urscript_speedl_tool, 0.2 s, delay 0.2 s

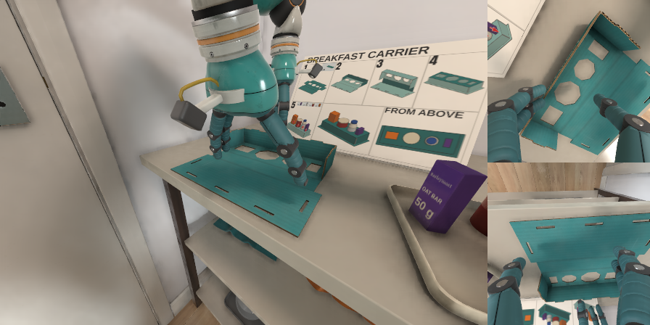R 17 108 236, 19 93 31, -79 -4 61, 126, tips 0 -75 145, 12 74 147, -12 74 147. L 92 89 412, 3 100 -6, -12 -6 -99, 73, tips 0 47 146, 12 -42 147, -12 -44 147. Base. Head 34 25. Camera 174, 0 43 90, 100 0 0

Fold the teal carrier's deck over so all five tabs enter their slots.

speedl(in_tool([0.025, 0.015, 0.030, 0.00, 0.00, 0.00]), a=5) # right
rq_move(0) # right
set_thumb([0.000, 0.000, 0.000]) # right
set_index([0.000, 0.000, 0.000]) # right
set_middle([0.000, 0.000, 0.000]) # right
speedl(in_tool([0.042, -0.060, 0.030, -0.20, -0.15, 0.83]), a=5) # left
rq_move(106) # left
set_thumb([0.000, 0.029, 0.004]) # left
set_index([0.000, -0.037, 0.003]) # left
set_middle([0.000, -0.036, 0.003]) # left
set_base([0.000, 0.000, 0.00])
set_head([0.00, 0.00])
